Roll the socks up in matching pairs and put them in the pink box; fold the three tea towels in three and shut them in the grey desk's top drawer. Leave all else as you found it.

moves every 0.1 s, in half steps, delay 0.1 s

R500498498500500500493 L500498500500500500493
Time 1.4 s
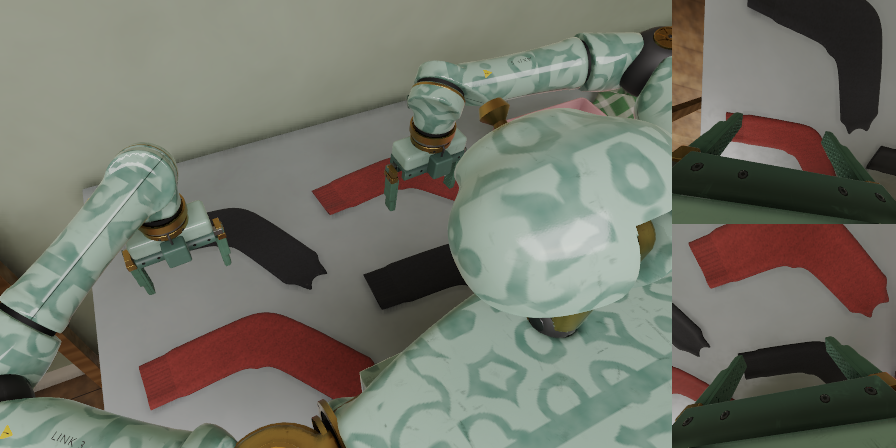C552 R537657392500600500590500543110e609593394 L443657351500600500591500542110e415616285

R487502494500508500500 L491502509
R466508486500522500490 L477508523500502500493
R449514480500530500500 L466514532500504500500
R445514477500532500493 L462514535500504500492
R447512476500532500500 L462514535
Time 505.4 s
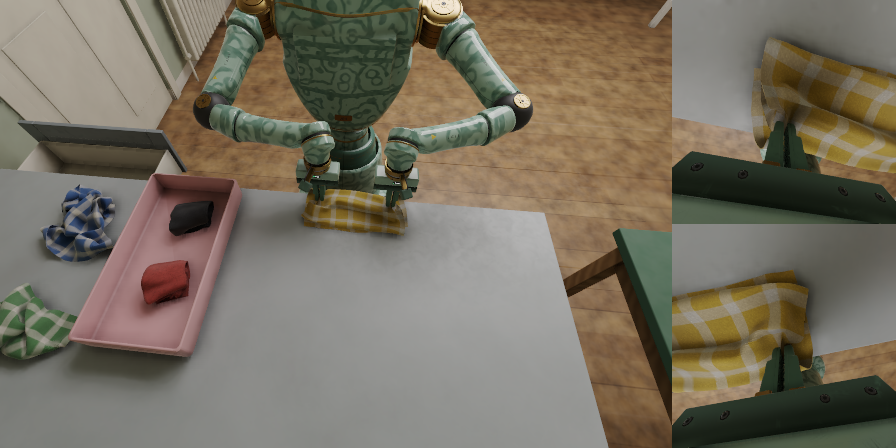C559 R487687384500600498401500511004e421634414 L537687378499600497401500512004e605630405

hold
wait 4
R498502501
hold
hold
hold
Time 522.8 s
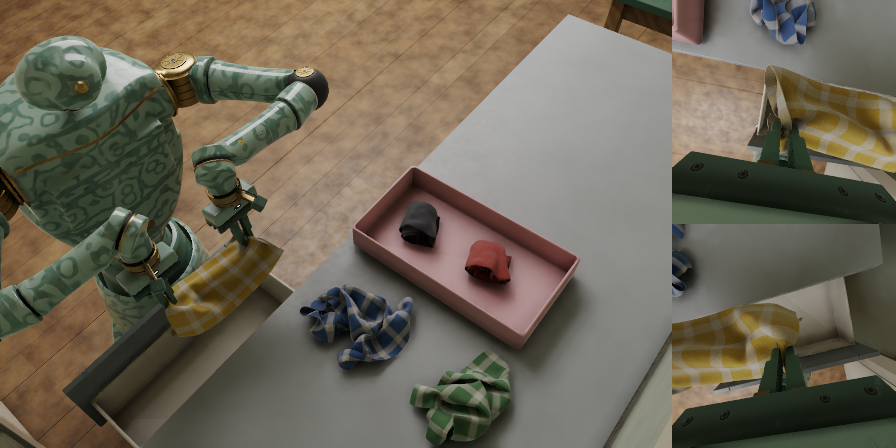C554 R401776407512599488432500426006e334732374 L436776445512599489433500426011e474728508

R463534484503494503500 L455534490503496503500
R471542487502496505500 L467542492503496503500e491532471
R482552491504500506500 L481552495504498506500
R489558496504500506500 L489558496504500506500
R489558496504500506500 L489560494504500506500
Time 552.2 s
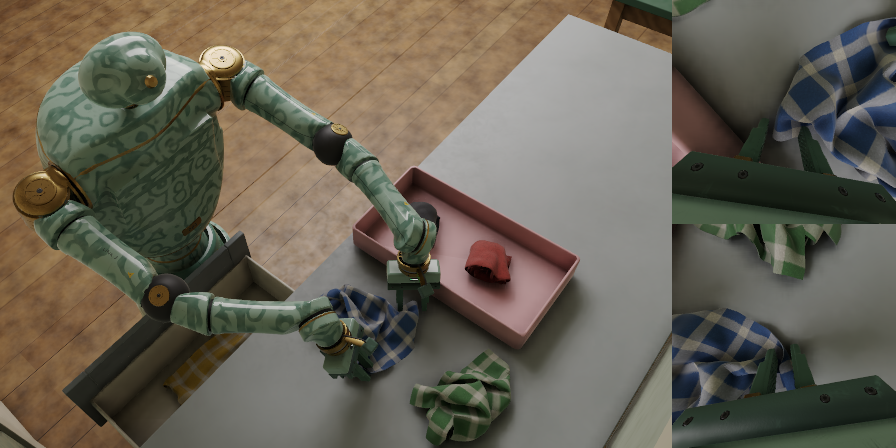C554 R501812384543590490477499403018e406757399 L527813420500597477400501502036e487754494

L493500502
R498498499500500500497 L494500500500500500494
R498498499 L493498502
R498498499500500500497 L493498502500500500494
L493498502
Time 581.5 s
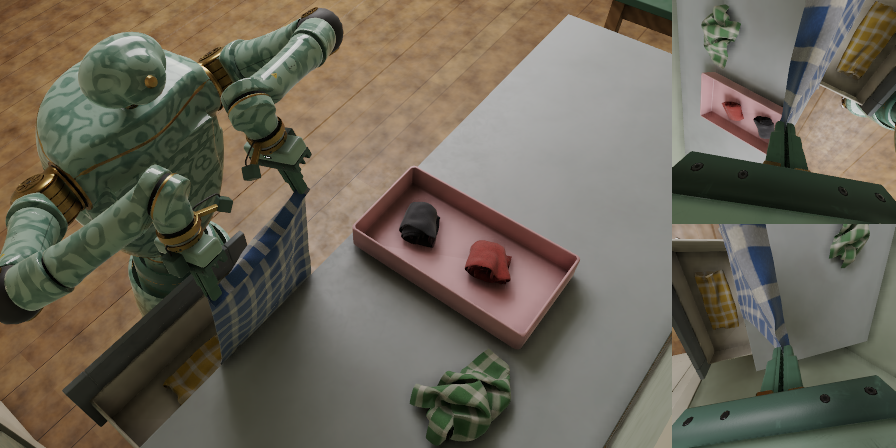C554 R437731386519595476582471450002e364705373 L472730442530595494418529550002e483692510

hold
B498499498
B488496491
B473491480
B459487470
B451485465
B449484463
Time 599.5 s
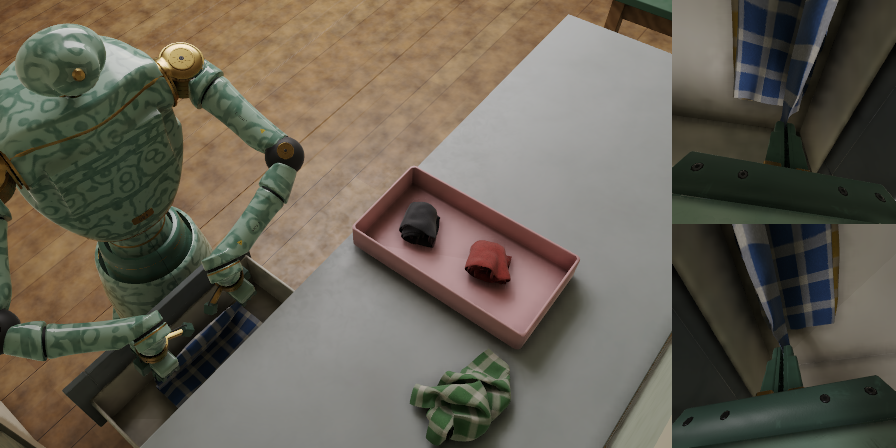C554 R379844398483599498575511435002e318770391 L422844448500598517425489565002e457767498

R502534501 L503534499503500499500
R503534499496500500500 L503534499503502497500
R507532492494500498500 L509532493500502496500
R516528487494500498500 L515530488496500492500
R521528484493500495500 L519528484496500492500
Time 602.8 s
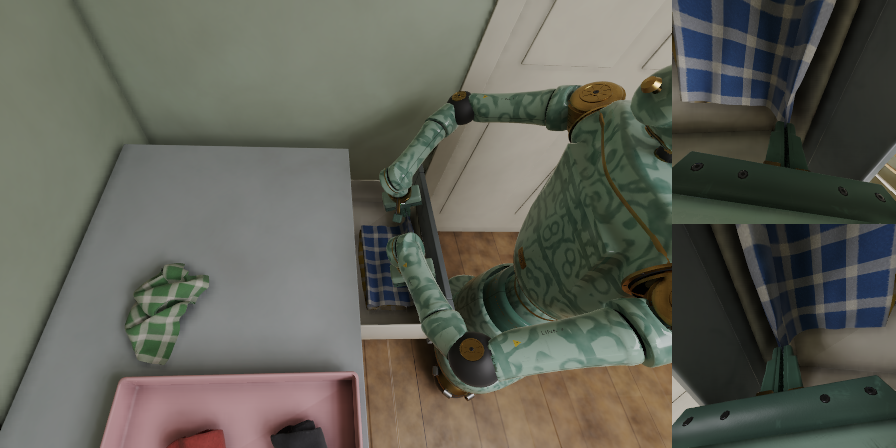C557 R569731412535593511407536498002e599657455 L571731346536593491593464502002e570657285

R470508500504498507500 L470506500497502506500
R470506498504498507500 L470506500497502506500
R470508500502500508500 L470508500497502508500
R472516499503498510500 L472518499497500511500
R472526499504498512500 L472528499495500512500
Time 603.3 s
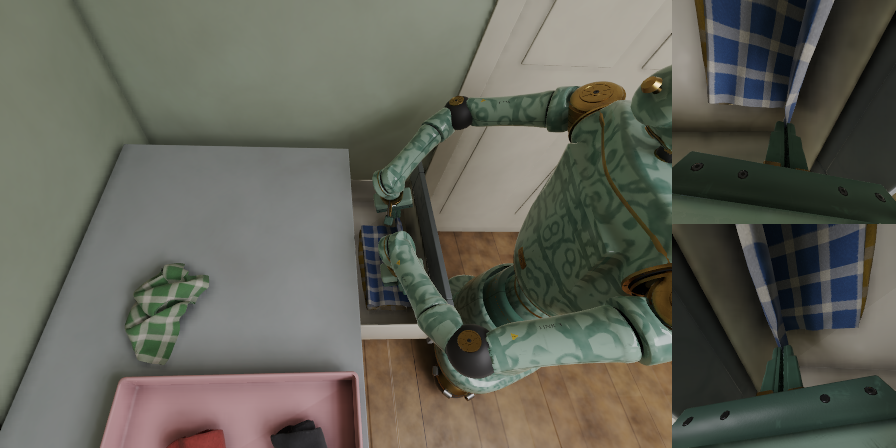C557 R562733412530594513405531498002e597658451 L564733346531594489595469502002e570657288

R472532499505498513500 L472532499495502512500
R472532499505498513500 L472532499495502512500
R473530501503500514500 L472530499496502514500
R474528498502500512500 L474528498496500514500
R475528500502500512500 L474528498498500513500
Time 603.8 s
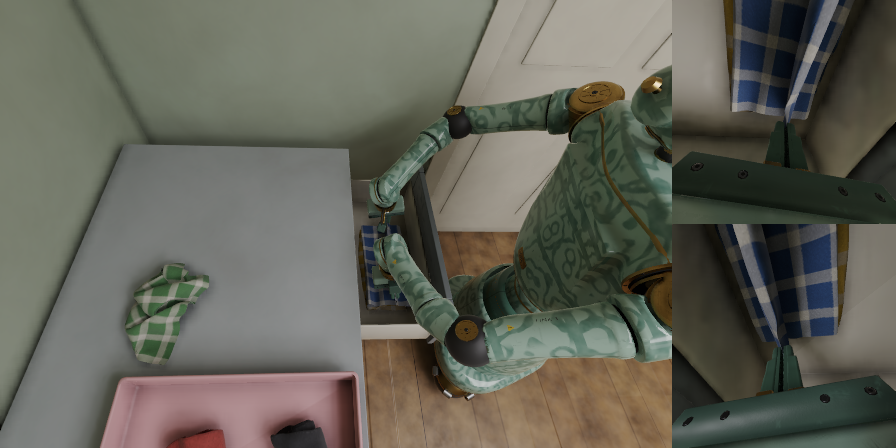C557 R554742411519597517402520498002e596663445 L556742346520597484598480502002e571661294

R477526499502498512500 L477526499498500513500
R486516499500498509500 L486516499
R496504500500500504500 L496504500500500504500
R500498500
hold
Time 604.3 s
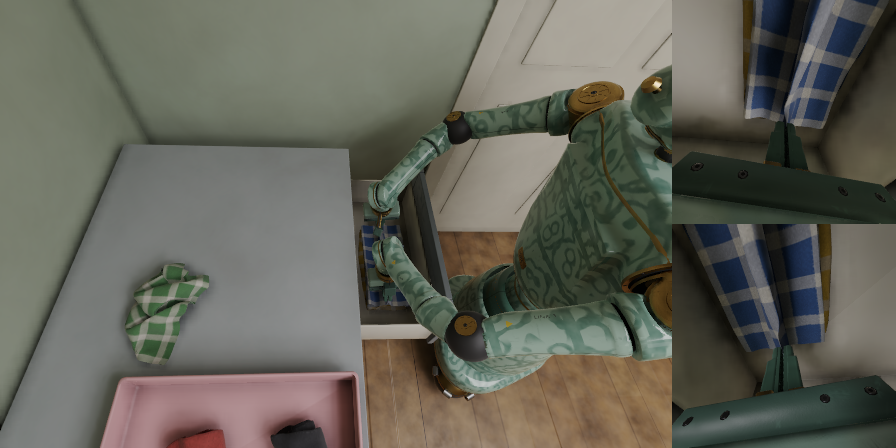C557 R551746411513597518401514498002e597664443 L552746346515597483599486503002e572662295

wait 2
R496508500499500507500 L496510500499500507500
R489518501500500513500 L490518498500502513500
R488524499499500516500 L490524498501502515500
R488522499499500516500 L490522498501500515500
R494522501499500512500 L495522498499500512500
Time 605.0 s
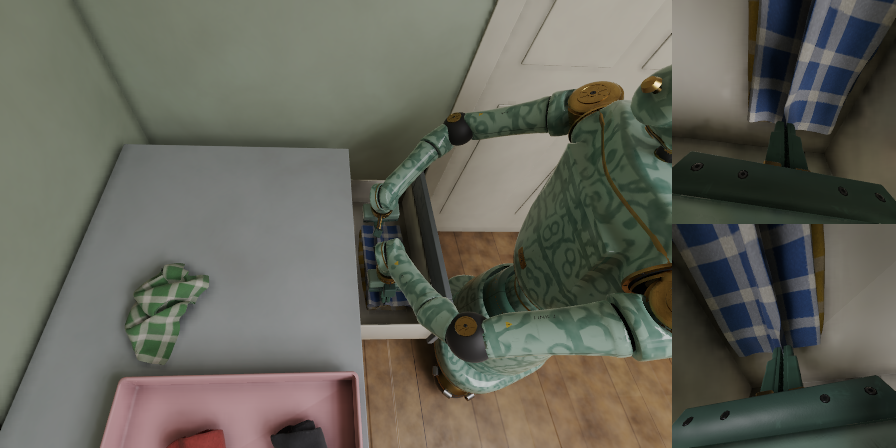C557 R549749411505598518400506498002e598667443 L550750345507598483600494502002e574664295

R498522501499500507500 L498520501500500509500
R500522500500500504500 L500522500499500507500
R502518499501500506500 L500520500
R502510499 L502512499499500503500
R500504500
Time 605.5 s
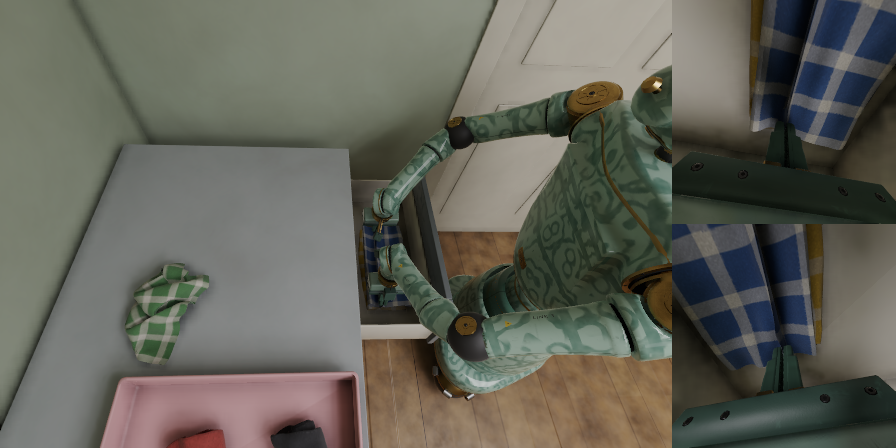C557 R548755411500598518400500498002e599669443 L550755346501598483600500502002e575666297

hold
hold
hold
R501502502 L500502500
R501506502 L500506500
R502508499 L500508500
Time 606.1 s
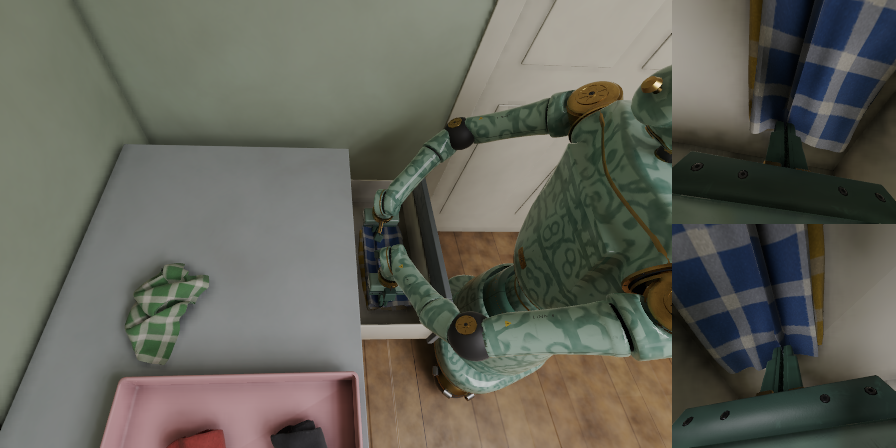C557 R548756411499598518400500498002e600669442 L550756346500598483600500502002e575667297

R502508499 L502508499
R500508500 L502510499
R501508502 L502510499
R500498500 L500498500
R503496501500500500500
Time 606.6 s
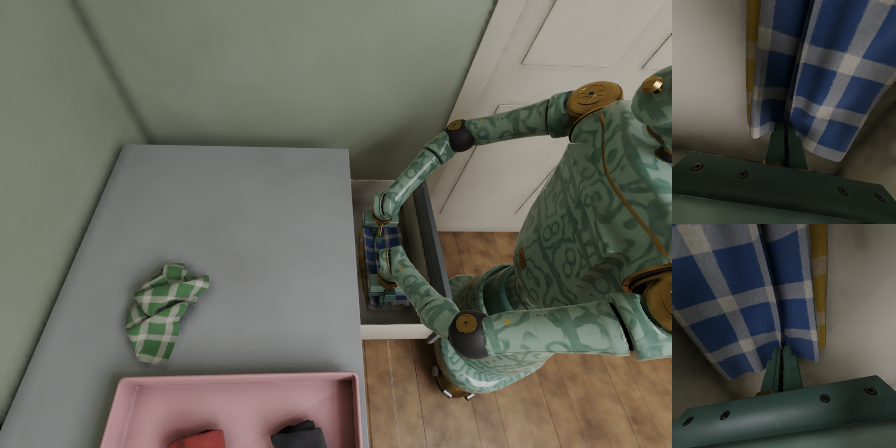C557 R548757411499598518400499498002e600670441 L550757346500598483600500502002e576668298

hold
L502500499
hold
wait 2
R501500502
R501500502500500500510 L500500500500500500510
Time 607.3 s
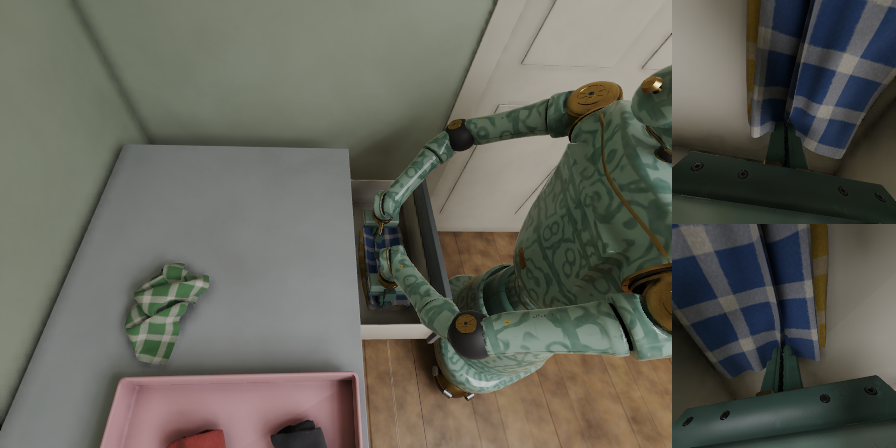C557 R548757411499598517400500498002e600670442 L550757346500598483600500502002e576668298

R498502501500500500506 L497500499500500500506
R496500500 L496500500500500500504
R493500499500500500508 L494500501
R491500500500500500514 L494500501500500500506
R493502499 L493500499
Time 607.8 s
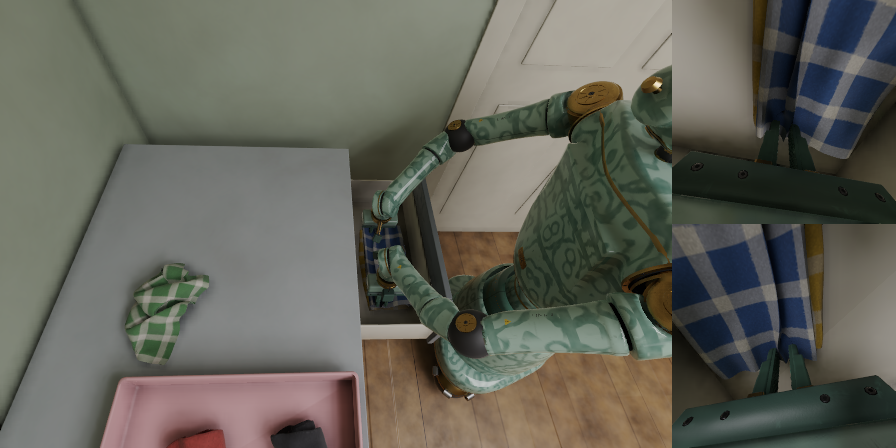C557 R547758412500599517400500498021e599670440 L549757346501598483600500502021e576668298

R493502499500500500507 L493500499501500502507
R493502499 L493500499
R493498499500500500507 L493500499500500500508
R493498499 L493500499
R492500502500500500507 L493500499500500500507
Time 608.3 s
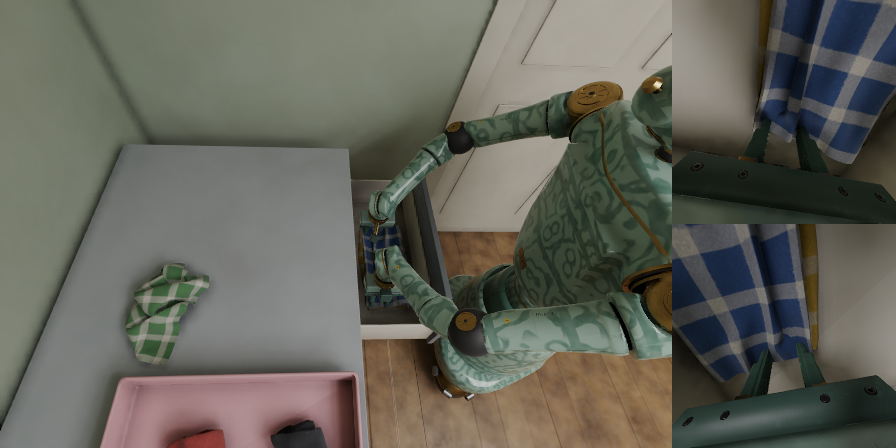C557 R545758411500599517400500498035e599670439 L547757346500599483600500502035e576668299

R492502502 L493500499
R493502499 L493500499
R495502498
L497500499
R500500500
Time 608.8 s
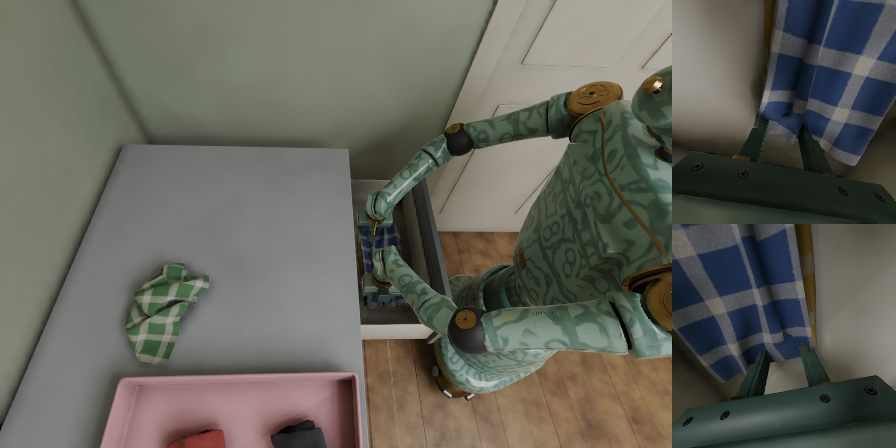C557 R544758411500599517400500498041e598670437 L545757345500599483600500502042e576667300

hold
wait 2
R500482500501500502500 L500484500
R500464500 L500466500
R500454500 L500456500
R504454498 L505458502
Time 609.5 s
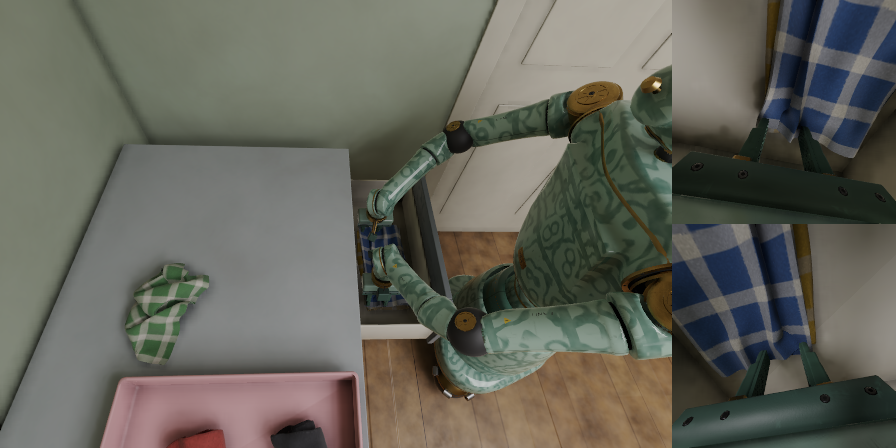C557 R543753412499598517400499498042e598668441 L545753345500599483600500502042e574665297

R511454499 L510456502
R516452501497500499500 L517454502502498499500
R521452500 L520450499
R522452499496500500500 L522452499502500499500
R522452499 L521452500503500501500
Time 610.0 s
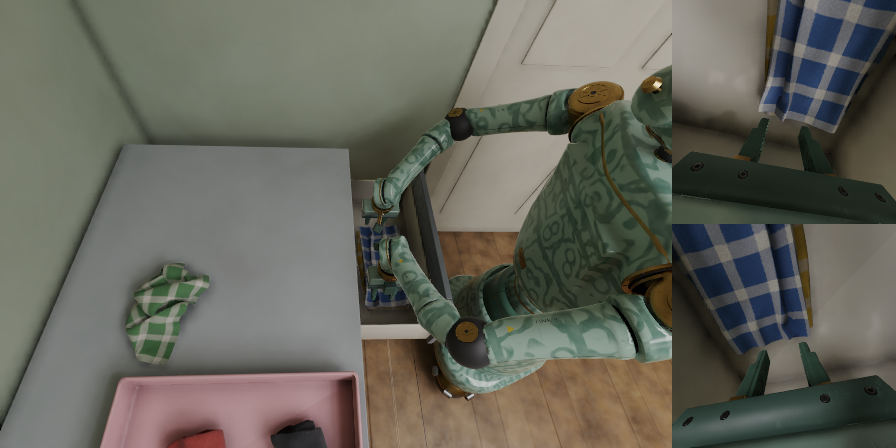C557 R547741411499599516400499497042e599663450 L548741346500599484600500503042e571660290

R521452500497500499500 L521452500504500500500
R513448500497500499500 L513446500
R504442500496500500500 L506442499503500501500
R500440500496500502500 L501440502
R500440500496500502500 L500440500503500501500
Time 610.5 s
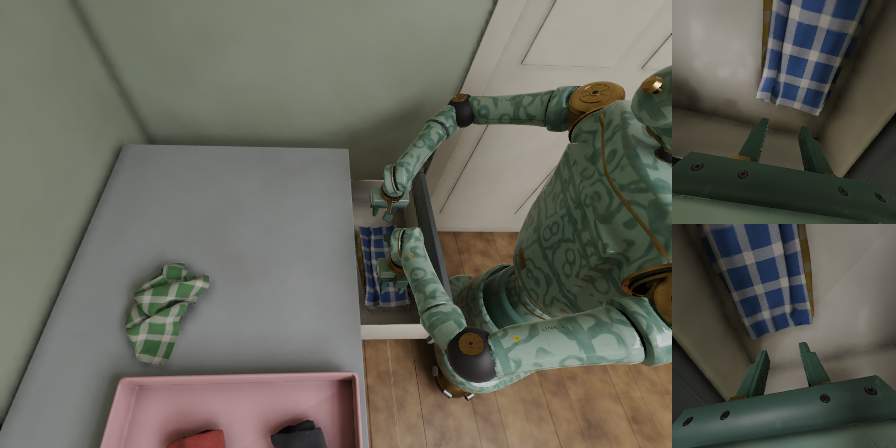C557 R550727412498599513400498497042e600657457 L552727346499599487600502503042e568652284

R500440500 L500440500503500501500
R502440499496500502500 L500440500504500503500
R502440499 L500440500
R500440500496500502500 L500440500501500502500
R499440498 L500440500503500501500
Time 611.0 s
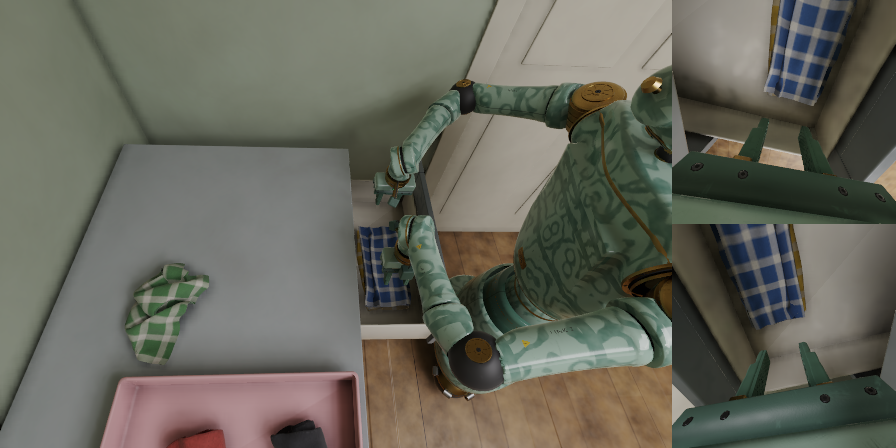C557 R550712411496599510400496497042e600649461 L552712346497599490600503503042e565643281

R500440500496500502500 L500440500504500503500
R502438499496500502500 L500438500504500503500
R502442499496500502500 L500442500
R500464500 L500464500
L503488501500500500500
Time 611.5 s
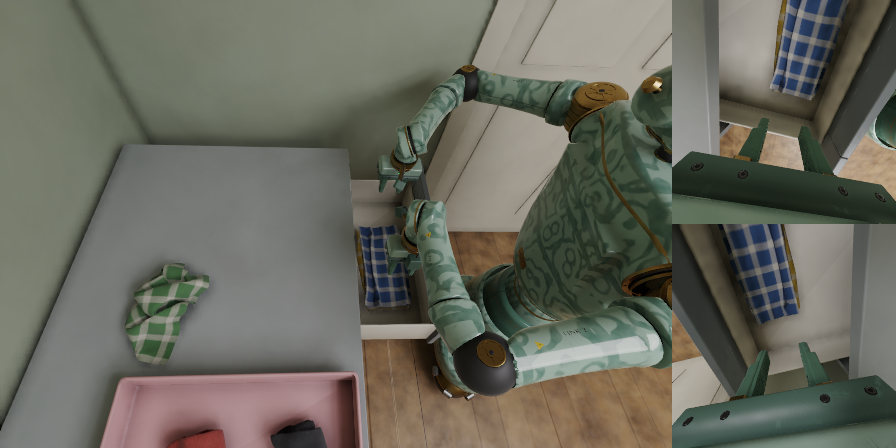C557 R550697411493600507400494497042e599641464 L552697346495600492600505503042e564634278

L503500501
R502500499
R502494499 L499494498
R493476499 L491476500
R482458500 L482458500
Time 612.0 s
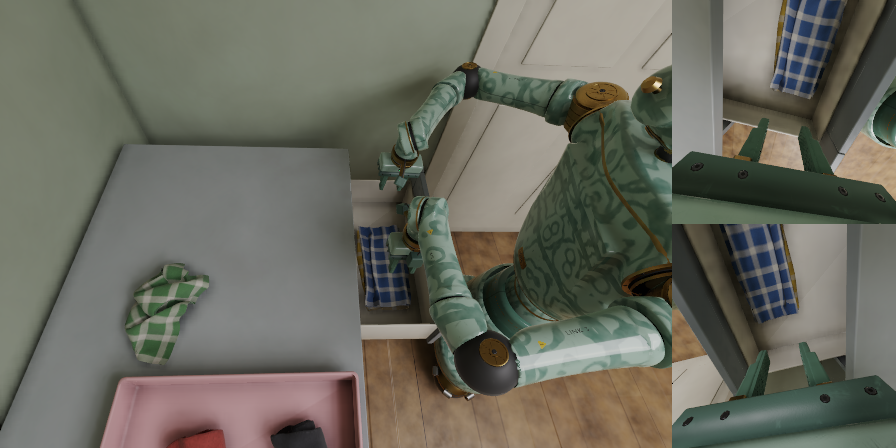C557 R550696411494600507400494497042e599640464 L552696346495600492600505503042e563633278

R477446499 L477446499
R473446496 L472446499
R461454482499496498500 L458454502
R448464466500490496500 L442464506501502497500
R441468457500488496500 L431470507500502496500
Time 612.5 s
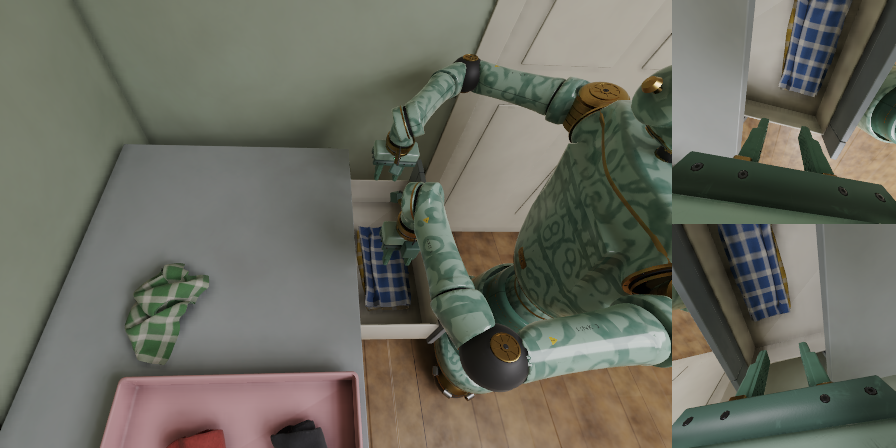C557 R542683409495600507400495495042e592633458 L543683346495600492600505503042e562625280

R439468453501488497500 L429468508501502497500
R442468454501488497500 L432468509501502497500
R443468456501486497500 L432468509501502497500
R441468457501486497500 L429470508
R442470458501488497500 L434470508500502500500
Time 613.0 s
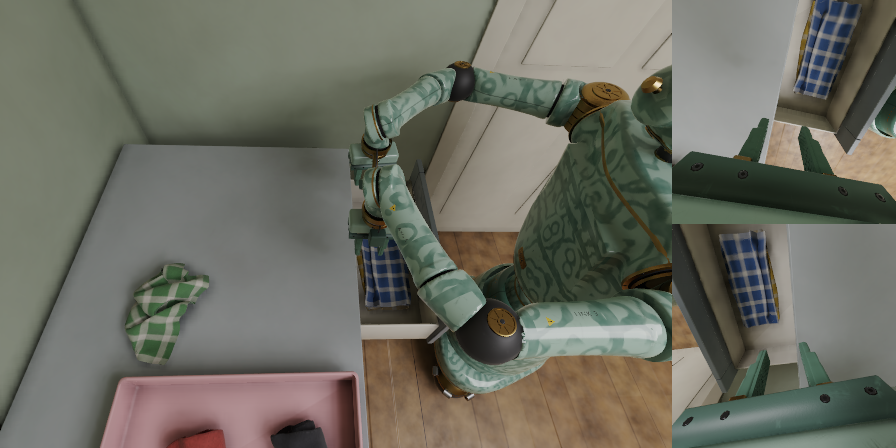C557 R528676398498600507401499485042e583629443 L527676348499600493600501501042e561623288

R463480472 L459480504500500500500
L485492501500500500500
hold
hold
hold
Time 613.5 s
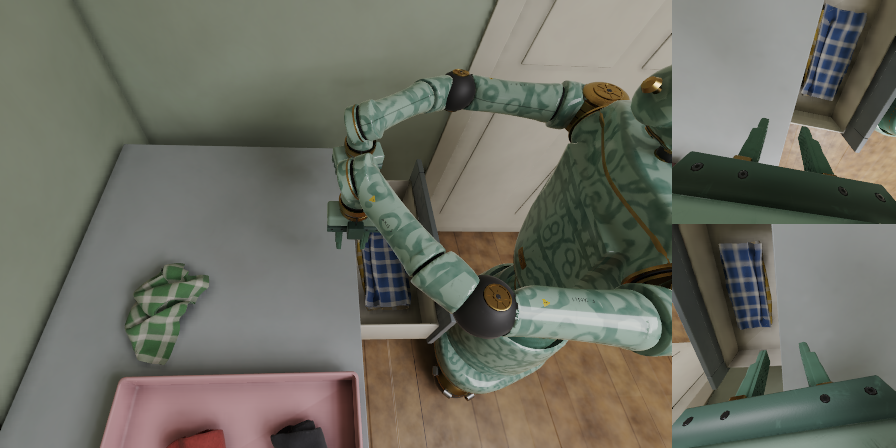C557 R520672393499600507402501479042e579626431 L517672349501600493600499500042e561621295

hold
hold
L502500499
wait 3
B501501500
B502506499
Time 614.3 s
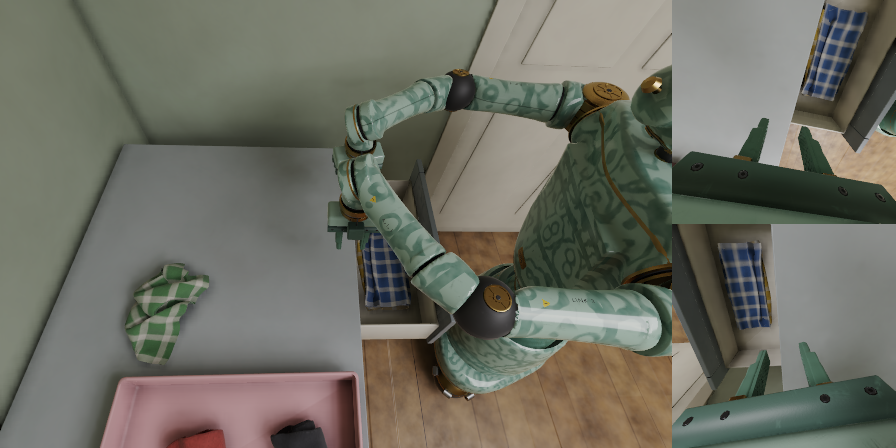C557 R520672393499600507402501479042e579626432 L517673349500600493600500500042e561622295

B504512497
B507519495
R501498497 B510525494
B512531493
B513536492
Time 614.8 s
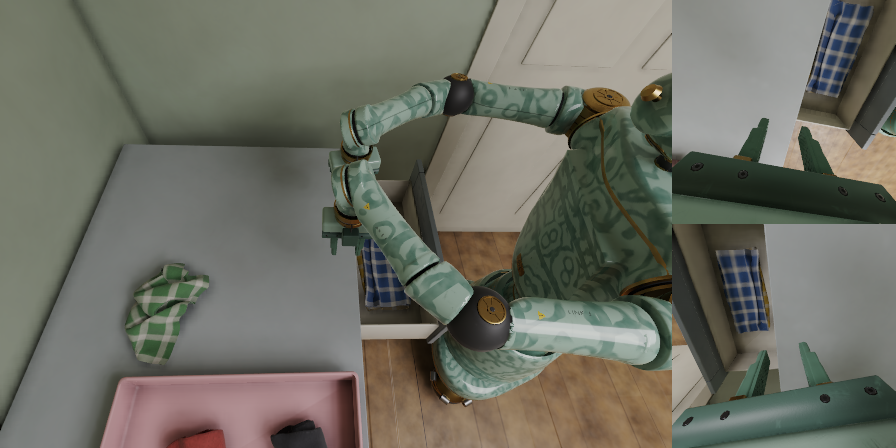C557 R516672387499600507402500481042e575626423 L513673343500600493600500499042e555622287

B515541491
B517545490
B518548489
B519551488
B520553488
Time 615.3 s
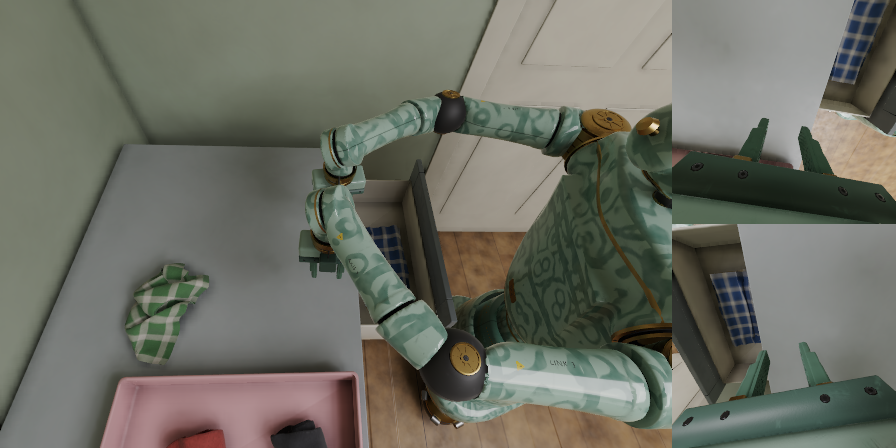C557 R506672371499600507401501484042e566626405 L501673327500600493600500495042e541622269

B521553488
B521553488
B520552488
B519551488
B518548489
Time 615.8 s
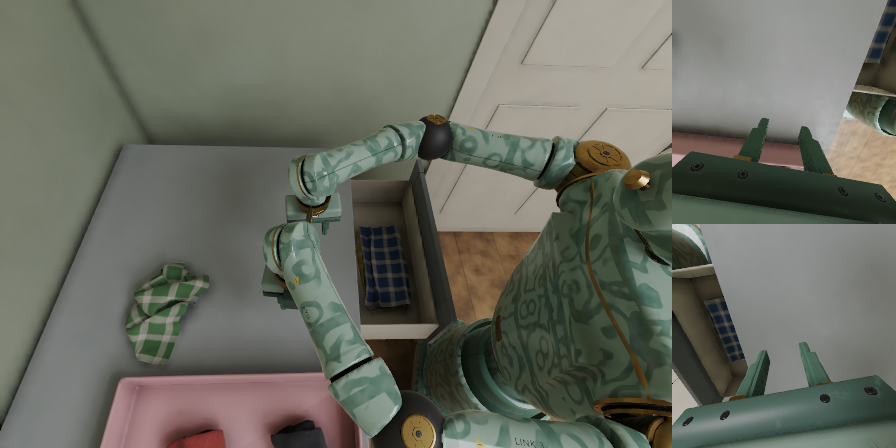C557 R494672354500600507401501488042e557626388 L488673311500600493600500491042e527622253

B517544490
B515540491
B513535492
B511530493
B509524495
